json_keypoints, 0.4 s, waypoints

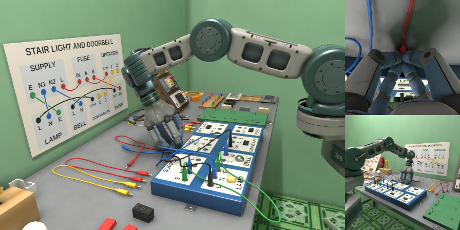R 520 -290 27, -40 20 -90, -88 -36 31, 2, tips 0 -12 159, 14 0 159, 0 9 157, -10 0 157. Base. Camera 651 449 396, -16 -93 -33, -98 18 -5
{"arm": {"points": [567.2, -313.8, 134.4, 529.2, -286.4, 23.4, 510.1, -294.1, 30.1], "thumb": [0.0, -11.7, 159.2], "index": [13.5, 0.0, 158.8], "middle": [0.0, 8.8, 156.9], "ring": [-9.7, 0.0, 157.4]}, "base": [0.0, 0.0, 0.000]}

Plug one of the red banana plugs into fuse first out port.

{"arm": {"points": [569.3, -314.6, 145.3, 530.4, -287.8, 34.5, 512.9, -295.1, 40.7], "thumb": [0.0, 11.3, 144.2], "index": [-18.5, 0.0, 136.8], "middle": [0.0, -18.2, 137.8], "ring": [18.2, 0.0, 137.4]}}
